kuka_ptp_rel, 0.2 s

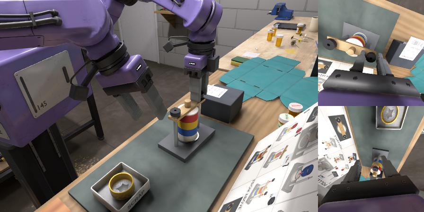R joints 145 36 57 108 99 73 136, 505 -88 202, 36 19 -91, -93 14 -33, 60. L joints 139 7 34 72 -1 -90 46, 571 108 152, 0 0 -100, 20 98 0, 35. Torso joints 681. Base. Camera 685 -425 457, -35 77 -54, 92 38 -6

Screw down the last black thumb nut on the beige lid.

R: PTP_REL {A1 0.03, A2 -0.03, A3 0.03, A4 -0.09, A5 0.05, A6 0.09, A7 -0.09}
L: PTP_REL {A1 1.84, A2 -3.57, A3 -4.94, A4 -0.36, A5 5.73, A6 1.16, A7 20.09}
